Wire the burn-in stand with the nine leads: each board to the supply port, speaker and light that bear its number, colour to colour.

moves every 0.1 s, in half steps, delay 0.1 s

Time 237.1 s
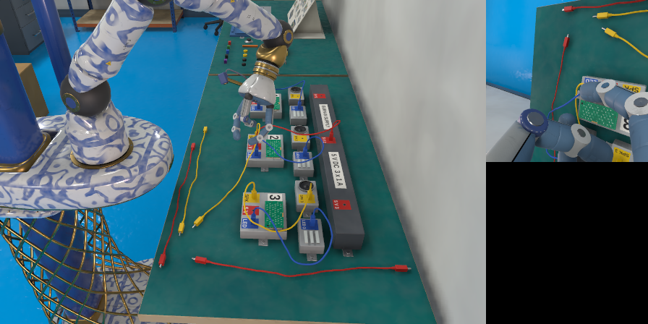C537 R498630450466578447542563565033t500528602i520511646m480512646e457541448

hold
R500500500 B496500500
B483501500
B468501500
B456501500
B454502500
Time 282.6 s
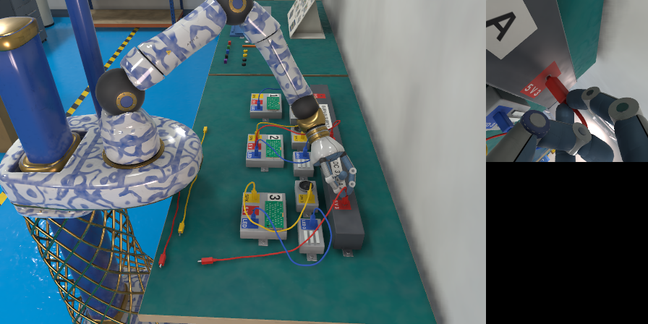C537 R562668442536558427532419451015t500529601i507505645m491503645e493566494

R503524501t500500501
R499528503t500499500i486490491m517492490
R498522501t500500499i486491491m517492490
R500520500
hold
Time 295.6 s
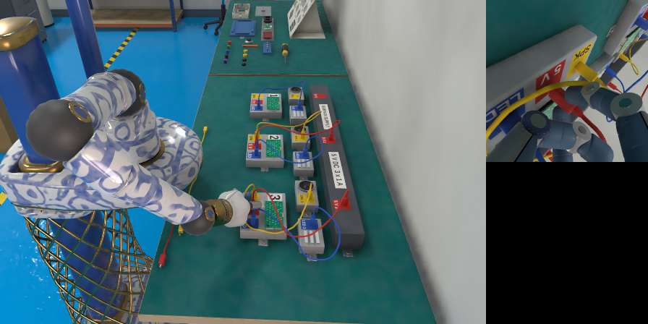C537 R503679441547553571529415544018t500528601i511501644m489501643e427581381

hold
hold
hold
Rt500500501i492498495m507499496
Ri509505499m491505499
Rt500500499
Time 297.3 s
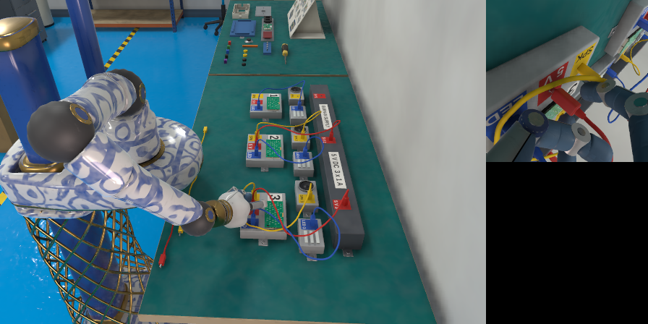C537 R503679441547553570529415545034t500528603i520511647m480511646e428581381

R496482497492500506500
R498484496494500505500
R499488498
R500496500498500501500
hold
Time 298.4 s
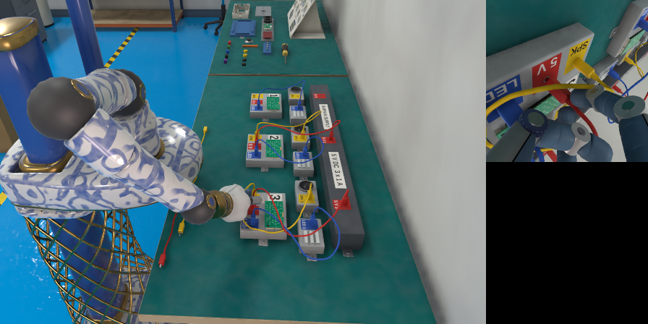C537 R503676440545559567532419549016t500528603i509505644m491505645e429573384

Ri484492491m517492490
Rm516493491
R500502500t500500499i485495492m517495491
Rm516496492
Rt500500499
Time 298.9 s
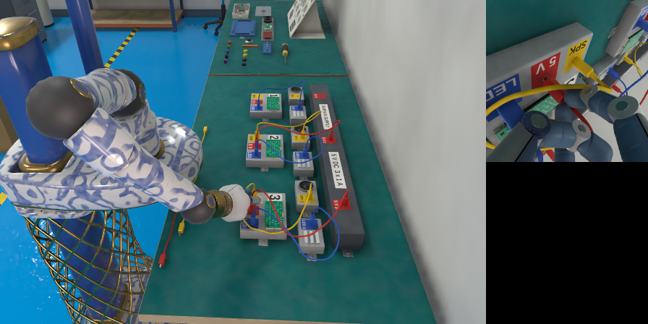C537 R502675440545559567532419549014t500528602i508501644m492501644e429572384

hold
hold
R503508501
R503512501
R504514503
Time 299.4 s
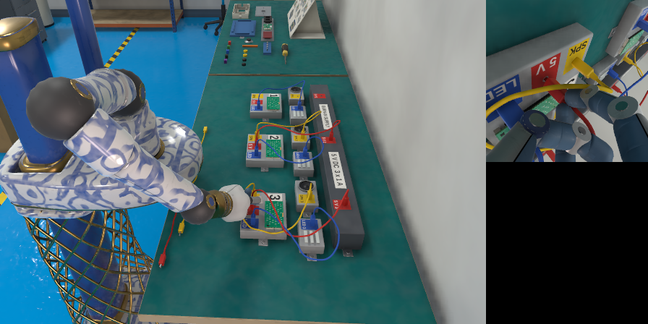C537 R503676440545559567532419549014t500528602i508502645m492503645e429573384

R506514504
R507514506
R507516506
R503520501
R502526499
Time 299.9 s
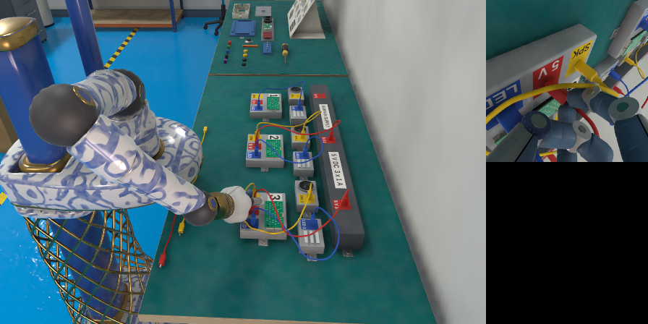C537 R503677441545558568532419549015t500528602i508505645m492505645e430575383

R503524501
hold
R506518504t500500501
hold
R506516504
R508508507
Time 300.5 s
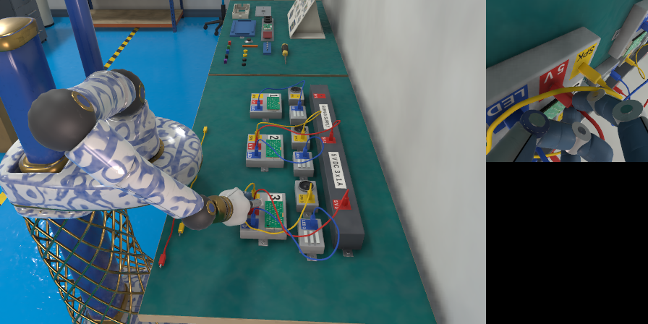C537 R503679441545558568531418548020t500528603i508510646m492510646e429577382

R509498509
R508494507e512486506
R506494504
R504496503t500500499i484495492m515495492
Ri484497492m514498492
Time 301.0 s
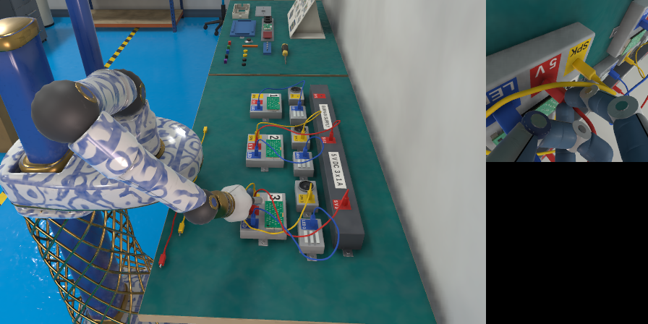C537 R504676442545559567532419549013t500528603i509501645m493501645e431574383

Ri485499493m514499493
Rt500500501
Ri502502499m497503500
Ri510505499m490505499
Ri510506499m490506499
Ri509506499m490505499
Rt500500499i508507501m491507502
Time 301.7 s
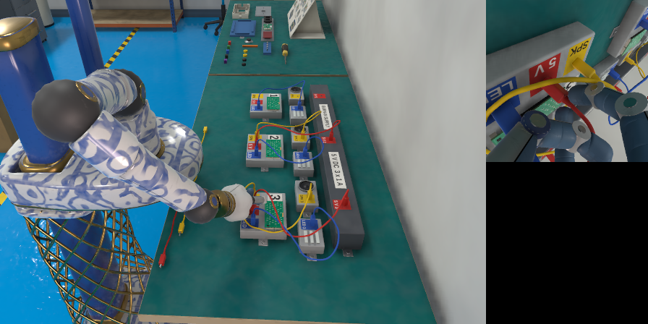C537 R504676442545559567532419549025t500528603i516505643m485505644e431574384

Ri504505503m496505503
Rt500500499i501504503
Rm501501501
hold
Rt500500501
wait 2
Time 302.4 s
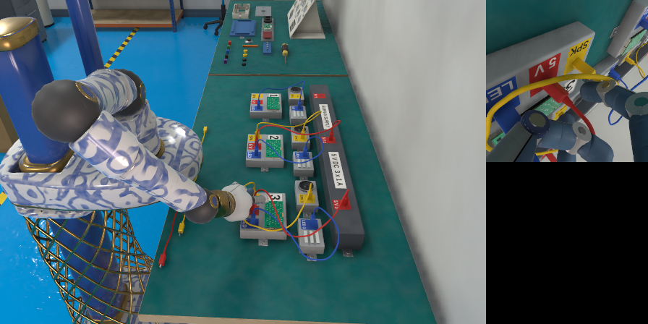C537 R504676442545559567532419549034t500529602i520511646m480511646e431574384

R494492492
R487480482
R477462466
R470448455502502504500
R472448460511512519500
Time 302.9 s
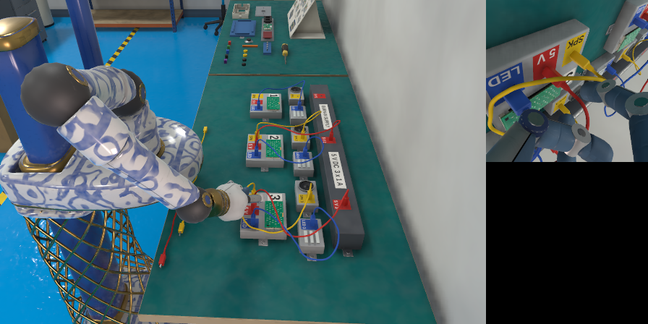C537 R499669435545559567533420549034t500529603i520511646m480511646e426564388

R481456474520524537500
R490462489522530547500
R496466500523532549500
R501470506523534549500
R505474511521534550500
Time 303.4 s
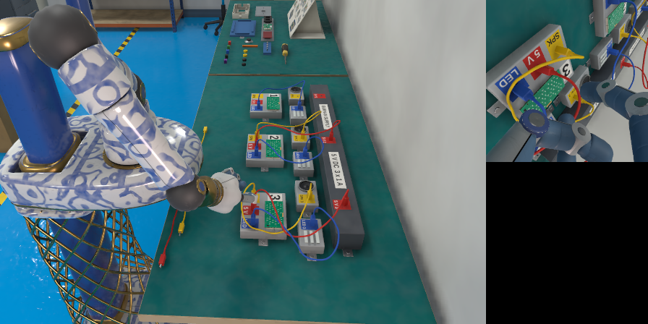C537 R496658432538564567574435519034t500529603i520511646m480511646e433548400

R505476515519534551500
R505478515519534551500
R504478514519534549500
R505478511516536548500
R505478511515538550500
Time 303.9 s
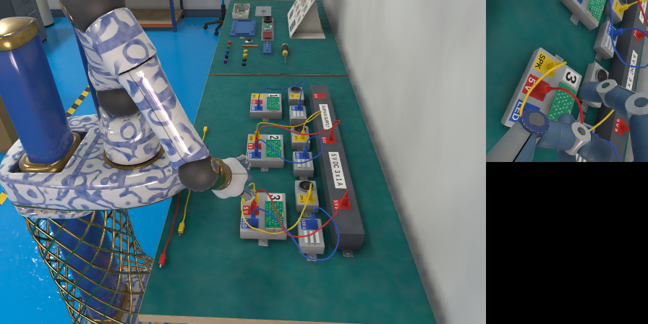C537 R497652436530568567595476482033t500528603i520511646m480511646e442539412

R504478514515538550500
R504480514512538549500
R504480514512538549500
R504478514511538548500
R503478512510538549500
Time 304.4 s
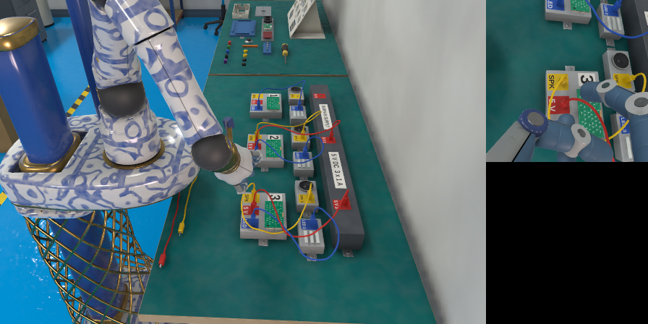C537 R498646439521572566582524448034t500529603i520511646m480511646e447534423

R504478514508540549500
R506476513507540548500
R506474513507540548500
R505476515505542548500
R506474517505542548500
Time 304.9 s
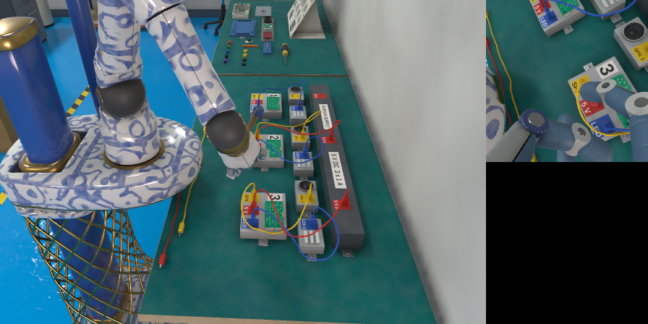C537 R499640443511576564539556427034t500529603i520511646m480511646e449530433

R506470517504542547500
R506468517502538541500
R505468520501530535500
R505470520500518520500
R505474515501506506500
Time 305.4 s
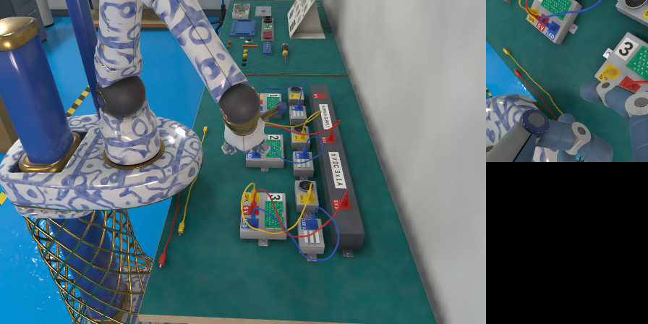C537 R501632448505578562495563422034t500528603i520511646m480511646e448527441

R502484508
R501496502500500500500
hold
hold
hold
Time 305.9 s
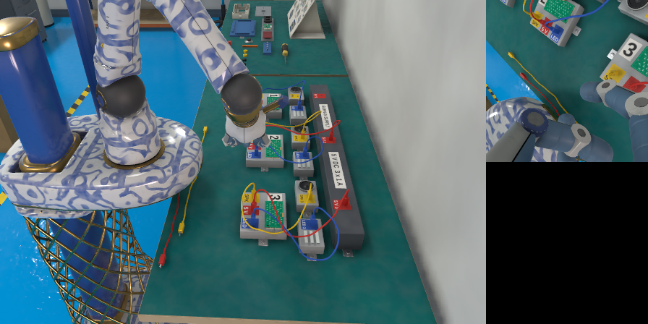C537 R501630449505578563494563422034t500528603i520511646m480511646e447527442

B499502500
B497506500
B494511500
B492516500
B490520500
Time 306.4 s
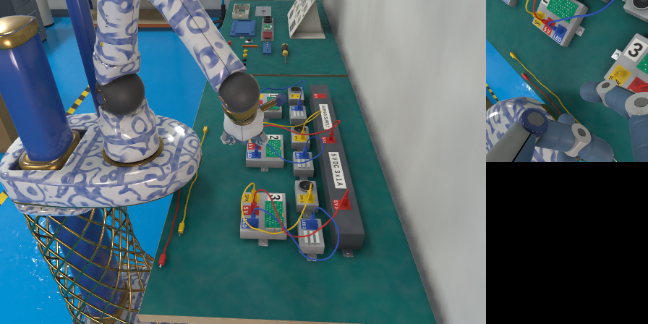C537 R499630454505578563494563422034t500529603i520511646m480511646e445527447

B488524500
B486528501
B484531501
B483534500
B482537500
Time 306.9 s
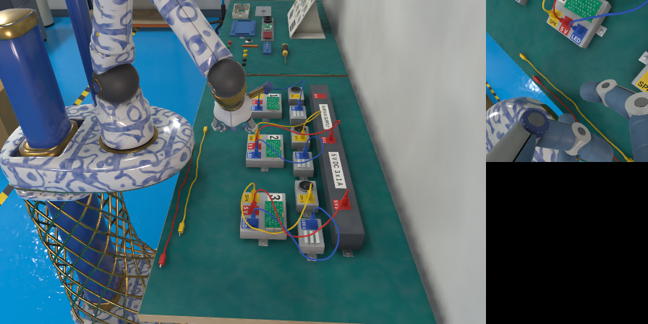C537 R493630468504578563494563422034t500529603i520511646m480511646e440527459

B481539500
B479541500
B478542500
B478543501
B479543501
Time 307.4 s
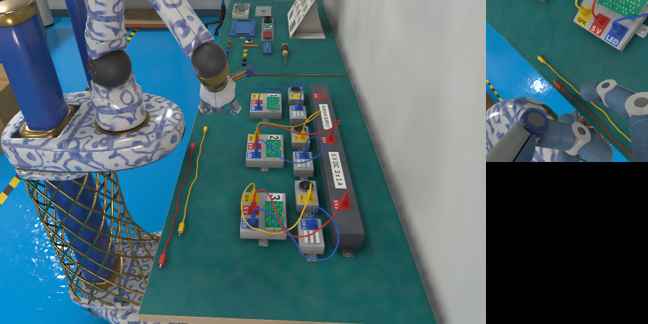C537 R481630493504578563494563422033t500528603i520511646m480511646e428527486

B479542501
B479542500
B479541500
B480539500
B482536501
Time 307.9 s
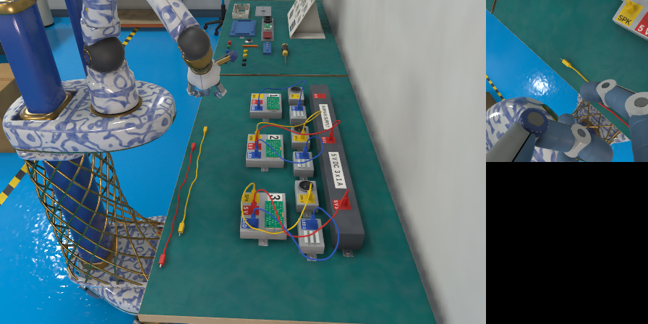C537 R472630514504578563495563422034t500529603i520511646m480511646e419527505

B483534501
B484532500
B486528500
B488524500
B490520500
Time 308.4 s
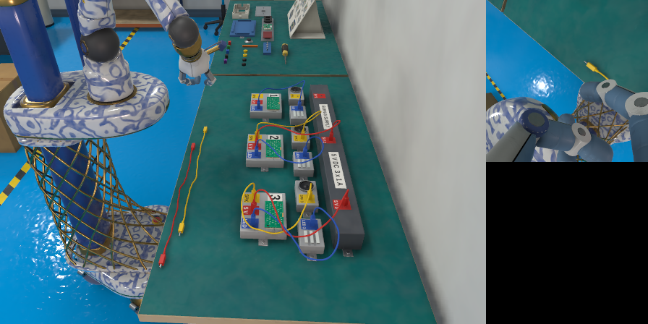C537 R464630534504578563495563422034t500529603i520511646m480511646e410527526

B492516500
B494511500
B496507500
hold
hold
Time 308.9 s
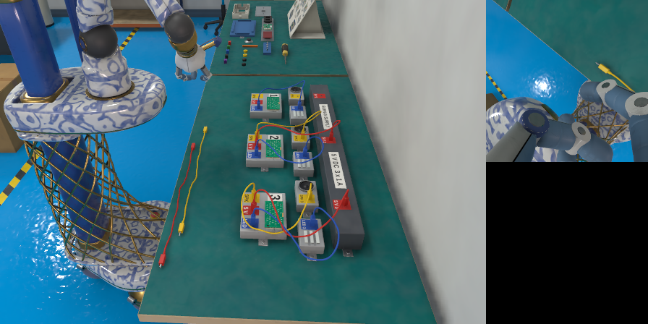C537 R461630539504578563495563422034t500528603i520511646m480511646e407527532

hold
hold
hold
hold
hold
R500502500
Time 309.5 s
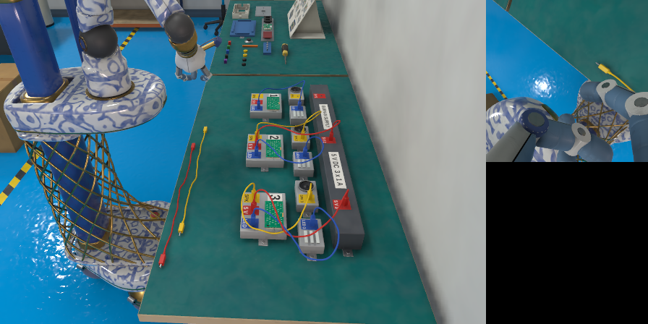C537 R461630539504578563495563422033t500528603i520511646m480511646e408527531

R500512500
R500528500
R500554500
R500578500
R500598500
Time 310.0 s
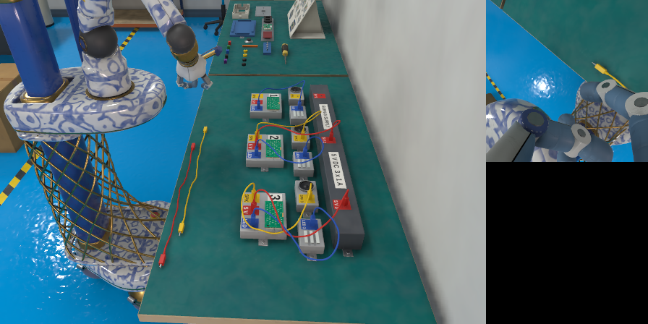C537 R461641539504578563495563423034t500529603i520511646m480511646e414530525

R499612498
R499618498
R498614501
R499602507497502499500
R500586513
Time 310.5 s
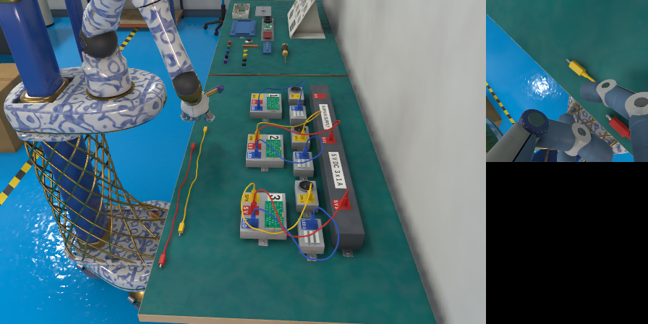C537 R461670539504577563495564423034t500529603i520511646m480511646e428544511

R501558515
R502534513
R501516506
hold
hold
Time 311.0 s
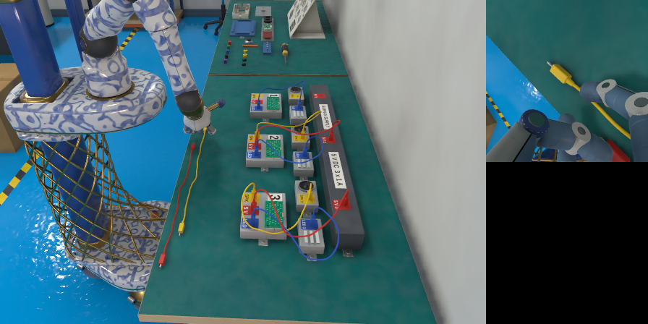C537 R462681542505578563494563422034t500528603i520511646m480511646e435555504

hold
hold
R501504517
R504510531500498500500
R504514536
R505516533501498502500
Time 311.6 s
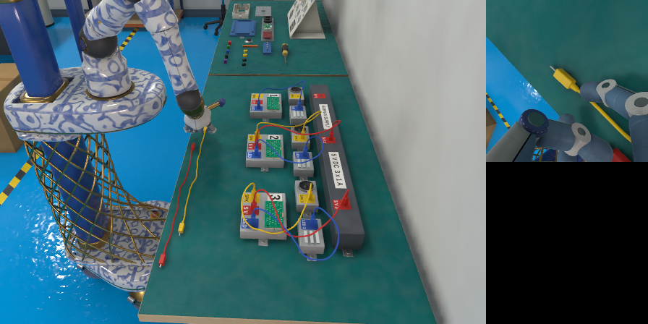C537 R462683546504578563495563422033t500528603i520511646m480511646e437557505

R503516530
R501518522
R502520513
R502520504
R500512500
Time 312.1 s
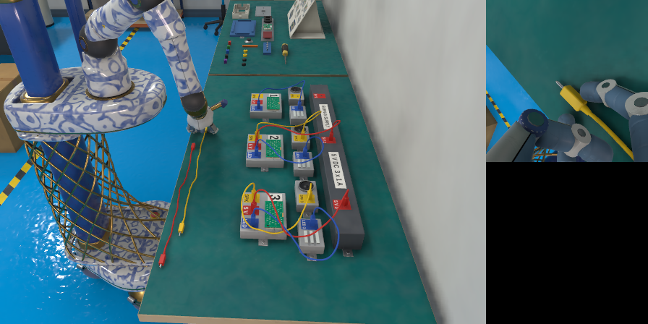C537 R463688552503578563495563423033t500529603i520510646m480511646e441562504

Ri500503502m500503502
Ri500507503m500506503
Ri500510504m500509504
Ri487501501m512501501
Ri483498497m517497496
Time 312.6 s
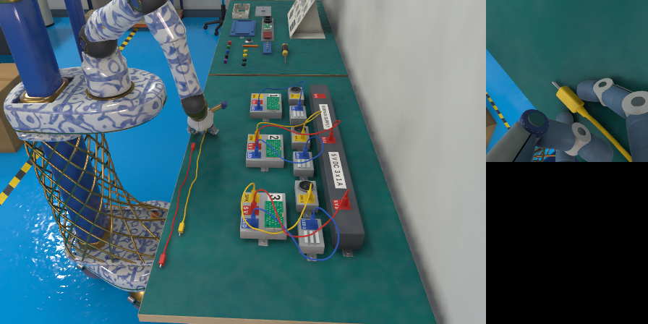C537 R463688552503578563495563423031t500529603i519508647m481509647e440561504

Ri481498495m517497495
Ri479496490m513499496
Ri477495487
hold
Ri479496488
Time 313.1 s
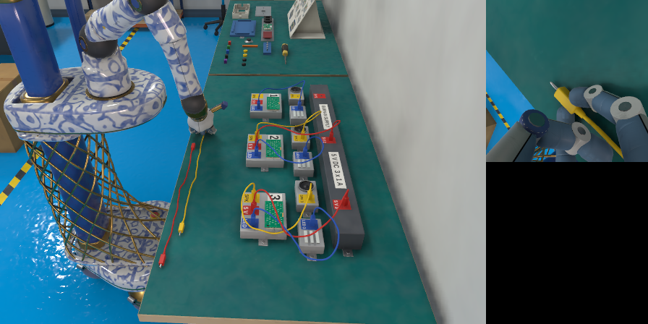C537 R463689552503578563495563423019t500528603i509505646m487505647e441562503

hold
hold
hold
Rt500500499i485492489m517493490
Rm518493489
hold
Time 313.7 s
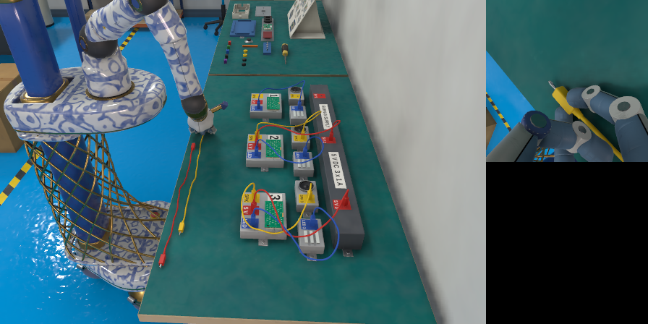C537 R463689552503578563495563423018t500529602i509501644m487501646e441562503

Rt500500501i485497491m517498492
Ri484499491m516498492
R500500500
Rm516497491
hold
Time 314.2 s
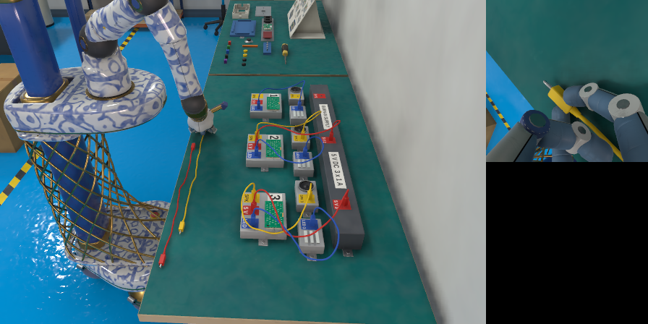C537 R463689552503578563495563423018t500528603i510500643m487500645e441562503

hold
R500486500
R501470502499498498500
R505446506494496492500
R510424513486494484500
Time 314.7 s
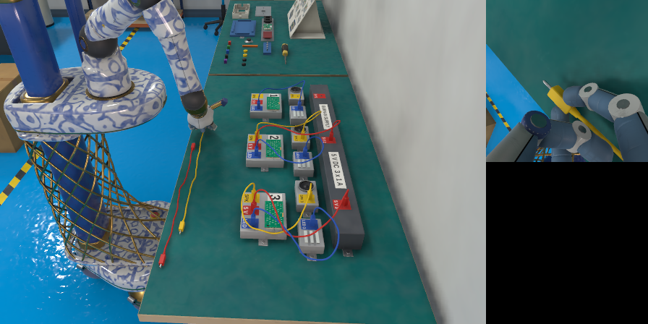C537 R463683553504579561498562421018t500529603i509499643m487500645e438556507

R520418524474488473500
R528424535465482463500
R533436542460476462500
R534448544455474461500
R539462546455474461500
